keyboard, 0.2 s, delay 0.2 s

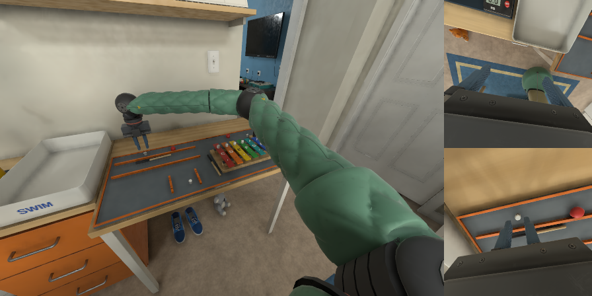R -384 403 604, 0 100 0, 91 0 41, 26. L -653 152 202, 0 100 0, 92 0 40, 110. Base. Head -24 34. Camera 1222, 0 56 83, 100 -1 0

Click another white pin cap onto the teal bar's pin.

R> f14
